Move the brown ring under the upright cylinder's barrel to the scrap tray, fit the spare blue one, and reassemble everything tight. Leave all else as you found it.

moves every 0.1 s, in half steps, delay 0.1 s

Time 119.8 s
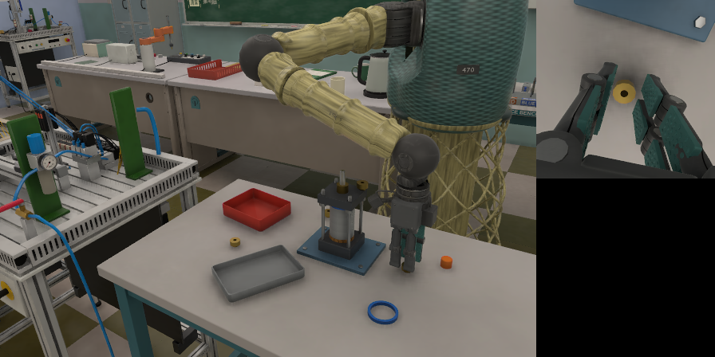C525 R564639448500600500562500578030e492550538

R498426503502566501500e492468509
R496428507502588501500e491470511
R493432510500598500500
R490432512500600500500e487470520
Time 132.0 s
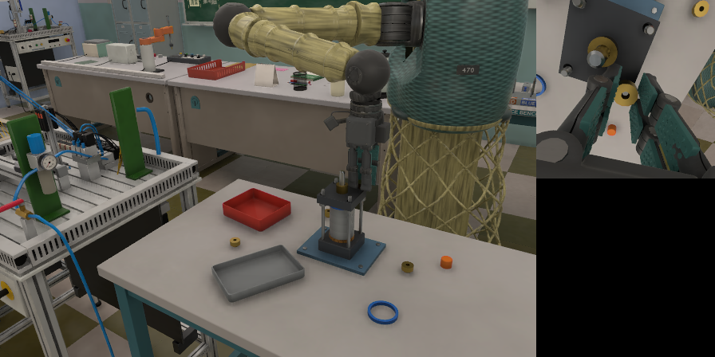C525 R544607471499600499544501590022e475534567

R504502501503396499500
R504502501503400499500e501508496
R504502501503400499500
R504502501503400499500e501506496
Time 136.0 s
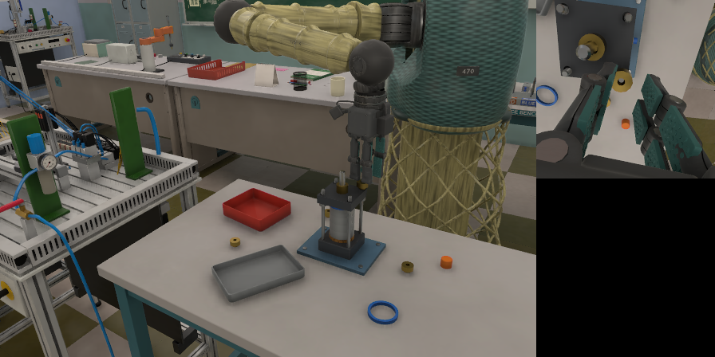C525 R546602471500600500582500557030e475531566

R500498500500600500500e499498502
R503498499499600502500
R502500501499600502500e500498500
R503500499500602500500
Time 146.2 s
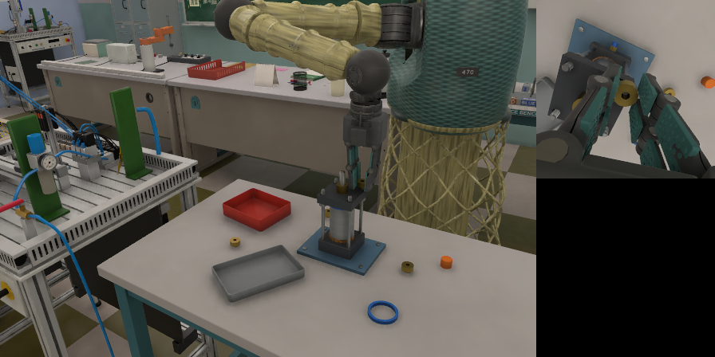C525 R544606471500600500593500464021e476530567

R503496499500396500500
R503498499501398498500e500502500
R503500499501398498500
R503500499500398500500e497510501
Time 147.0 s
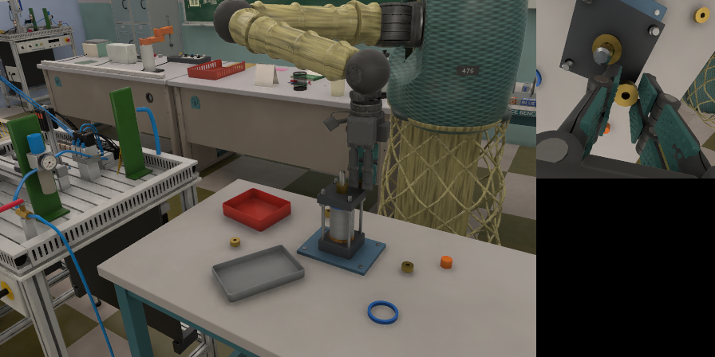C525 R544606471500600500536500593021e475532567

R503498499501398498500
R503498499499398497500e499504502
R503498499498396499500e498506503
R503498499498396499500
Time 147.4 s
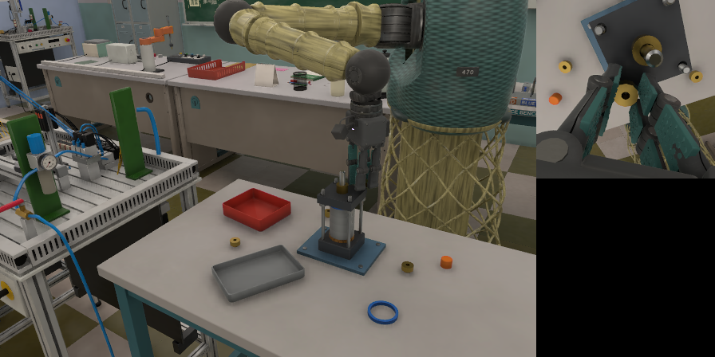C525 R544606471500600501461499592021e475532567

R503500499500398500500e498508499
R503500499500400500500
R503500499500398500500e499504502
R503498499498402499500
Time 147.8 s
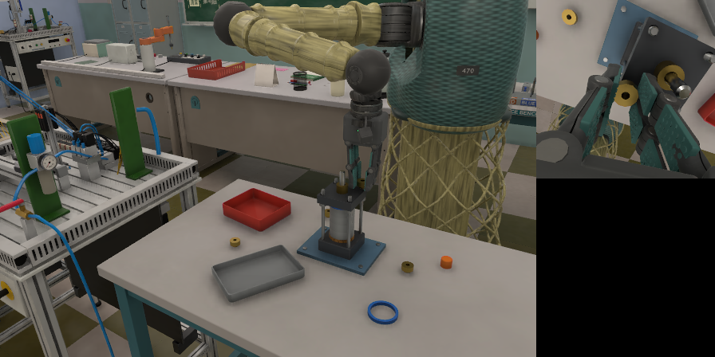C525 R544606471500600500408500539021e475533566

R503496499498420499500e498506503
R503494499500442500500
R503494499500462500500
R502494501500478500500
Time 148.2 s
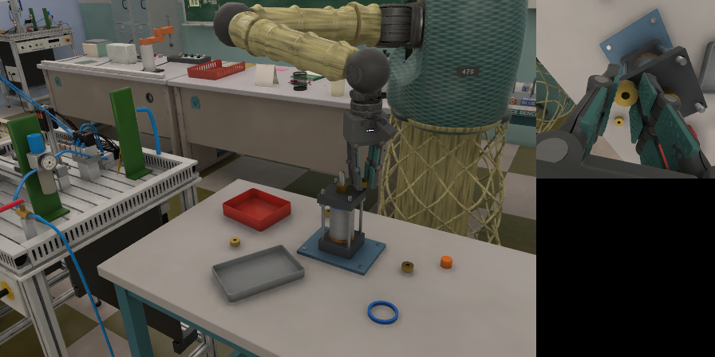C525 R544606471500600500402500480021e475533567

hold
R500496500500498500500
R501498498
hold
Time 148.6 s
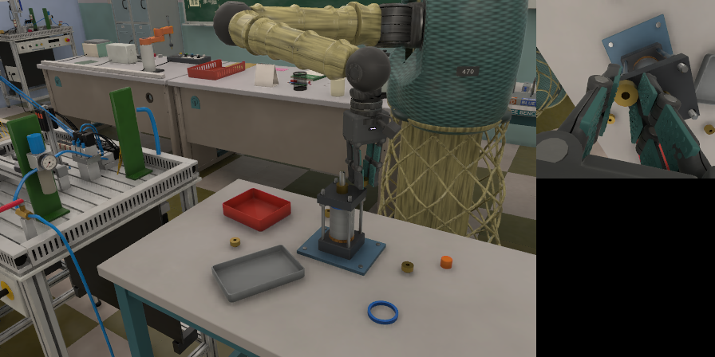C525 R544605471500600500405500470021e475533567

R502496501
R503484499
R506472499500502500500
R519474493500514500500e506496487
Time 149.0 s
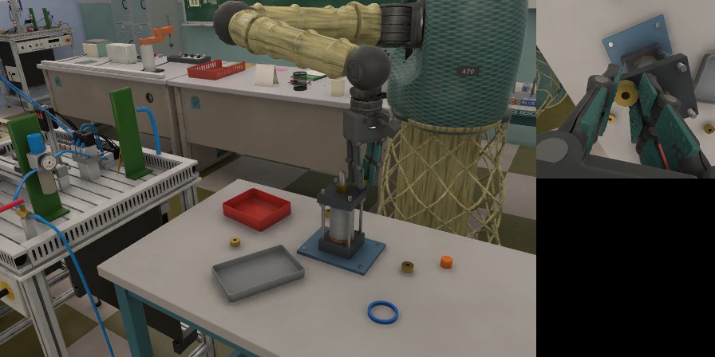C525 R545603471500600500405500470021e475532567

R535490487500528500500
R552520479502552501500
R564544475500574500500e530504443
R570562474500586500500e533516438
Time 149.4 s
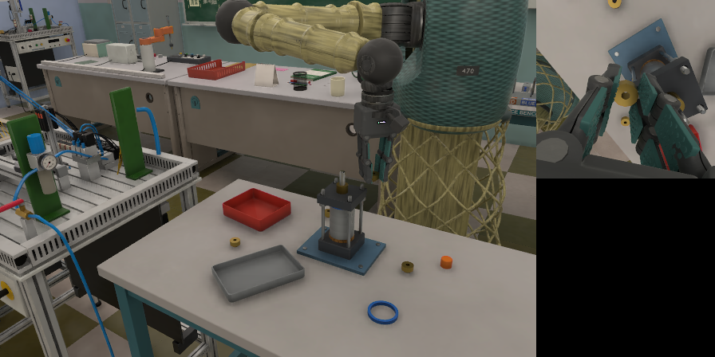C525 R551602468500600500400500492021e478531561

R567568475500590500500e533524438
R561572476498590499500e534526441
R556578480497590501500e532532447
R549586484499592502500e532536451
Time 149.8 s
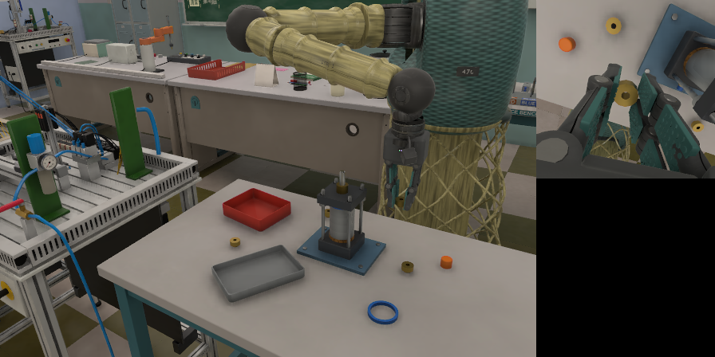C525 R565617462500600501417500555021e486535548

R541592484500596500500e527542458
R529588488498580499500e523542469
R517574497498554499500e512536482
R506556502500528500500e504528493
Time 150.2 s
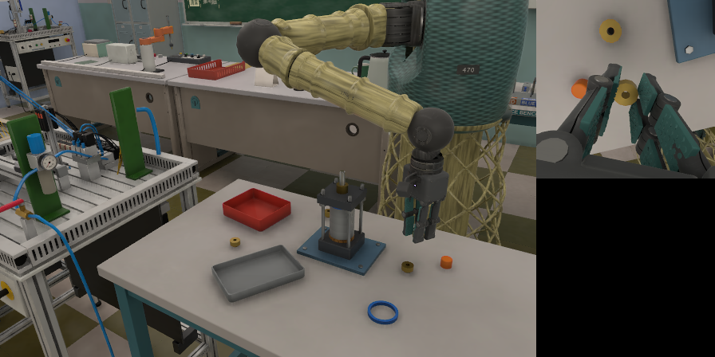C525 R574636459500600501468499595021e492544538

R501532498497512501500
R502526501
R502514501500500500512
R500508500
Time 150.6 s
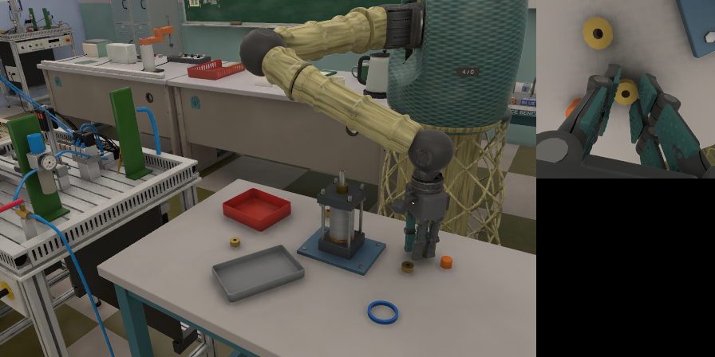C525 R575645459500600500481500598022e493548536

hold
hold
hold
hold
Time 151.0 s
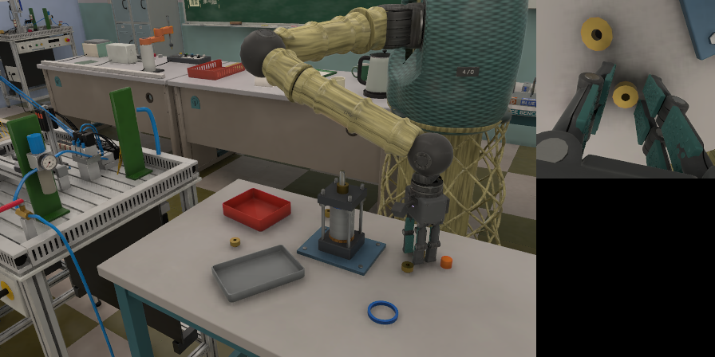C525 R575646459500600500481500598034e494548536

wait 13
R500500500
hold
hold
hold
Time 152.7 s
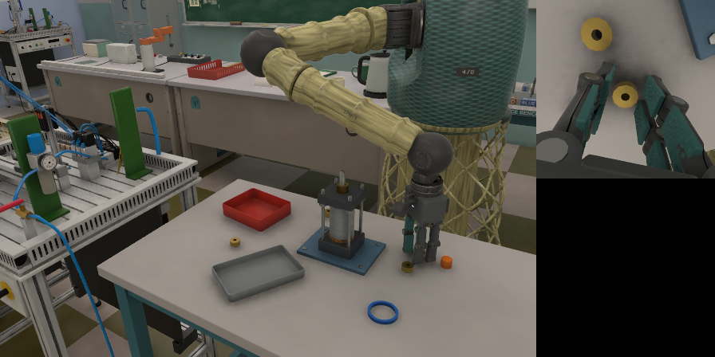C525 R575646459500600500481500598034e494548536

R500482500500500500503
R499464502499500502500
R499442502498500506500e498470503
R498428503500500512507e503460499
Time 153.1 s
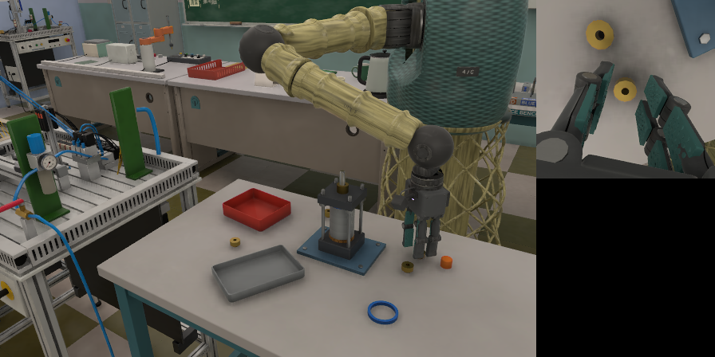C525 R575641459499600499481500598037e493546537

R488406504497500522500e508440496
R476392511494500534507e508422498
R461388520493500541500e507418504
R446398531493500541507e502426516
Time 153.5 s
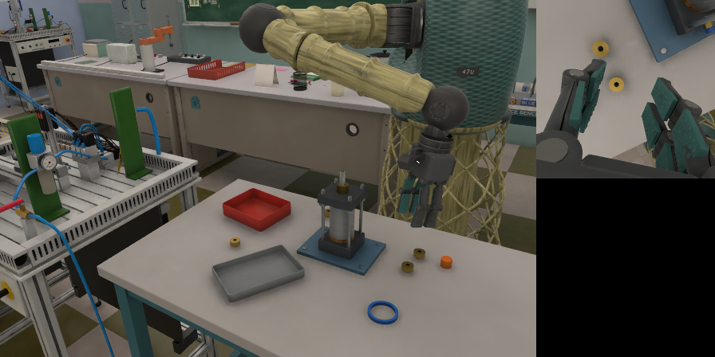C525 R569618462477597495481500598051e494530538

R428412537494500539500e489434531
R420432541495500537504e486448536
R430460538496500531500e487468530
R445484529498500525500e487484523
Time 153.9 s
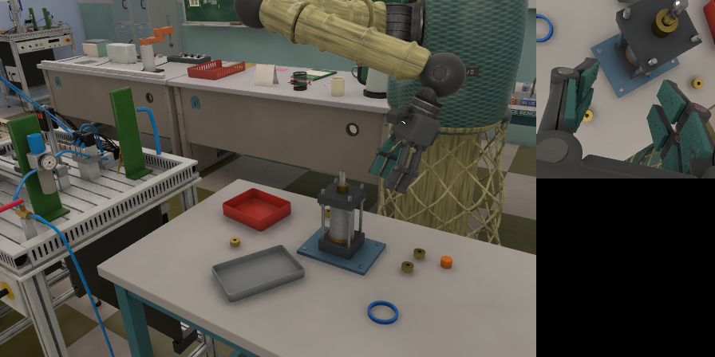C525 R554603470453588490480500598064e491518545

R466506519499500516500
R482518510499502509500
R493520503
R500514500
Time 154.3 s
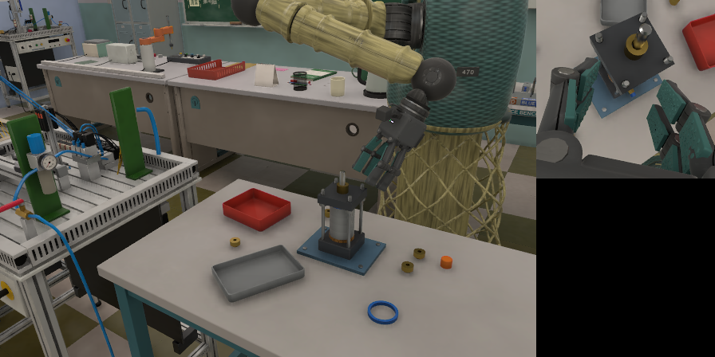C525 R549605472447584490481500598064e490518547

hold
hold
hold
R502516501
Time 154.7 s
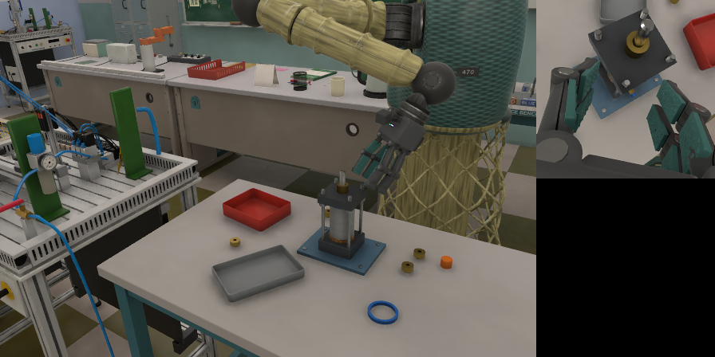C525 R549606472447584490481500598064e490519546

R502532501e500518493
R498550499e499528490
R496562499e500532488
R488560500e501530491
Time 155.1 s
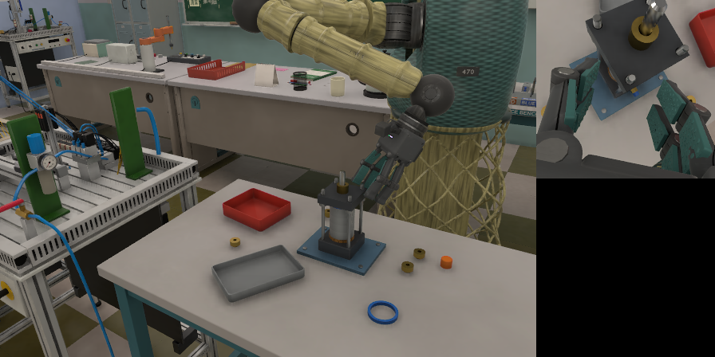C525 R549614472446584490481500598064e490522545

R482550498e496524499
R479542496e492522504
R479536498e491522506
R482528498e495516504
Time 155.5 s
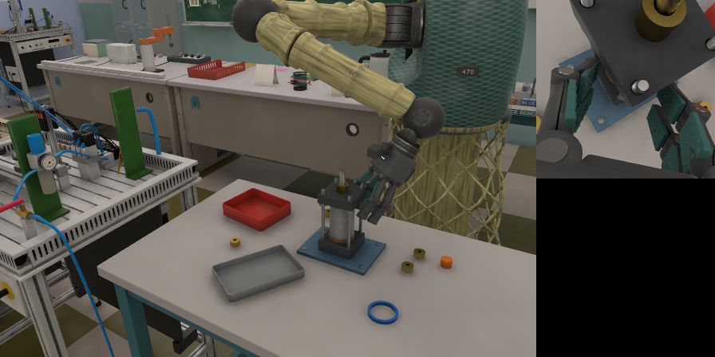C525 R544626471446584490481500598064e489529544

R486522496
R492516497
R496508499
R497504501
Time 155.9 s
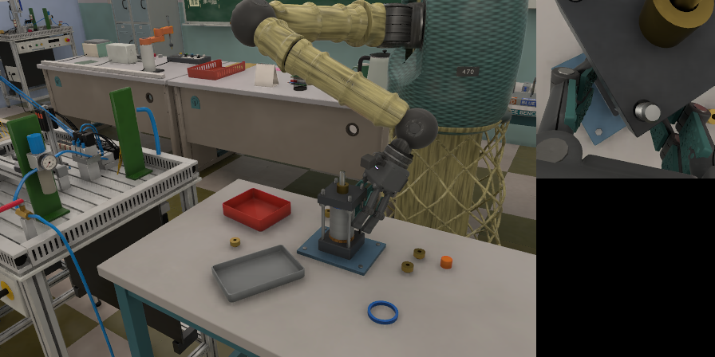C525 R542630471446584490481500598064e489531544

hold
hold
R503498499500500500478
hold
hold
